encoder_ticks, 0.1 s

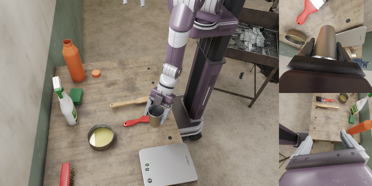R joints 12 10 20 131 69 47 -2, 338 -90 340, 11 67 -73, 93 19 31, 94. L joints 48 41 37 99 -1 -28 1, 350 503 128, 35 37 -86, -74 68 -1, 69. Torso joints 932. Camera 507 983 882, -12 -63 -76, -98 18 0
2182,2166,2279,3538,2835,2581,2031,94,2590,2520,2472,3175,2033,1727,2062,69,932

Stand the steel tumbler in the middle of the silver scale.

2181,2166,2279,3538,2835,2580,2031,94,2647,2565,2427,3096,2048,1801,2055,59,932
